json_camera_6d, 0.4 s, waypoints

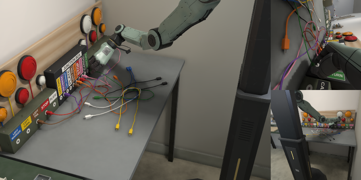R -233 -112 1727, -62 55 56, -27 52 -81, 0, tips 21 43 148, 21 71 150, 8 54 76, -14 52 67. Base. Camera 880, -1 -84 -54
{"arm": {"position": [-0.233, -0.112, 1.727], "rotation": [0.738, 0.653, 0.173, -0.270, 0.520, -0.810], "gripper": 0.000, "thumb": [0.021, 0.043, 0.148], "index": [0.021, 0.071, 0.150], "middle": [0.008, 0.054, 0.076], "ring": [-0.014, 0.052, 0.067]}, "base": [0.000, 0.000, 0.000]}

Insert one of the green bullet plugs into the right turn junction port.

{"arm": {"position": [-0.244, -0.115, 1.731], "rotation": [0.741, 0.642, 0.196, -0.243, 0.529, -0.813], "gripper": 0.000, "thumb": [0.021, 0.059, 0.143], "index": [0.024, 0.052, 0.144], "middle": [0.008, 0.053, 0.077], "ring": [-0.014, 0.052, 0.067]}, "base": [0.000, 0.000, 0.000]}
